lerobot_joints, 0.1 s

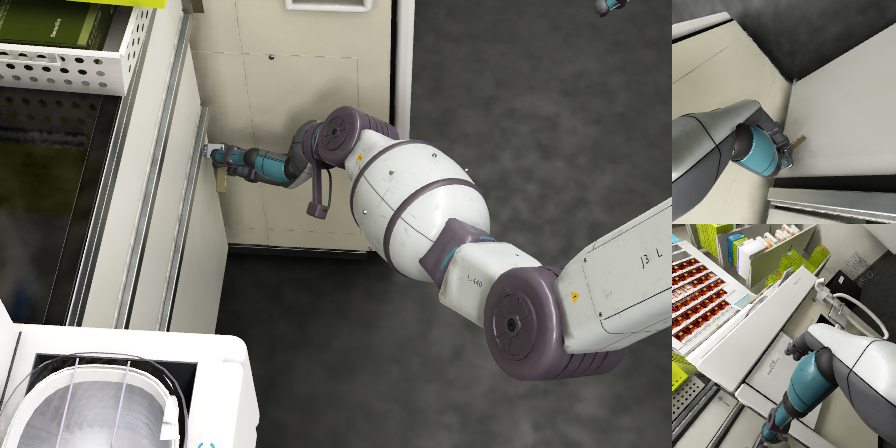R joints 27 35 -27 110 66 9 44, 640 -94 645, 44 90 -3, 89 -44 10, 119, tips 21 -14 152, 30 130 154, 6 130 155. L joints 56 18 -28 61 -20 -33 -88, 885 353 385, 82 56 -8, -18 40 90, 0, tips 23 -53 151, 31 -68 154, 9 -68 154. Torso joints 287. Camera -15 862 1666, 45 -35 -82, -65 -76 -3
{"right_j1.pos": 26.8, "right_j2.pos": 34.6, "right_j3.pos": -26.8, "right_j4.pos": 110.2, "right_j5.pos": 66.4, "right_j6.pos": 9.4, "right_j7.pos": 44.0, "right_grip.pos": 100, "right_thumb_x.pos": 21.3, "right_thumb_y.pos": -13.5, "right_thumb_z.pos": 151.9, "right_index_x.pos": 30.0, "right_index_y.pos": 129.6, "right_index_z.pos": 153.6, "right_middle_x.pos": 5.7, "right_middle_y.pos": 130.2, "right_middle_z.pos": 154.5, "left_j1.pos": 56.2, "left_j2.pos": 18.2, "left_j3.pos": -27.8, "left_j4.pos": 60.8, "left_j5.pos": -19.8, "left_j6.pos": -33.2, "left_j7.pos": -87.7, "left_grip.pos": 0, "left_thumb_x.pos": 23.4, "left_thumb_y.pos": -53.3, "left_thumb_z.pos": 151.5, "left_index_x.pos": 31.5, "left_index_y.pos": -68.1, "left_index_z.pos": 154.4, "left_middle_x.pos": 8.9, "left_middle_y.pos": -68.5, "left_middle_z.pos": 154.2, "t1.pos": 286.7}

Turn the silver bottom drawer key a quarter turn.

{"right_j1.pos": 26.7, "right_j2.pos": 34.6, "right_j3.pos": -26.8, "right_j4.pos": 110.3, "right_j5.pos": 66.4, "right_j6.pos": 9.5, "right_j7.pos": 44.0, "right_grip.pos": 100, "right_thumb_x.pos": 21.2, "right_thumb_y.pos": -13.5, "right_thumb_z.pos": 151.9, "right_index_x.pos": 30.0, "right_index_y.pos": 129.5, "right_index_z.pos": 153.6, "right_middle_x.pos": 5.7, "right_middle_y.pos": 130.2, "right_middle_z.pos": 154.5, "left_j1.pos": 57.2, "left_j2.pos": 17.0, "left_j3.pos": -29.9, "left_j4.pos": 59.5, "left_j5.pos": -26.2, "left_j6.pos": -40.1, "left_j7.pos": -89.9, "left_grip.pos": 0, "left_thumb_x.pos": 22.4, "left_thumb_y.pos": -80.3, "left_thumb_z.pos": 138.5, "left_index_x.pos": 29.4, "left_index_y.pos": -50.0, "left_index_z.pos": 146.4, "left_middle_x.pos": 7.3, "left_middle_y.pos": -52.4, "left_middle_z.pos": 145.1, "t1.pos": 286.7}
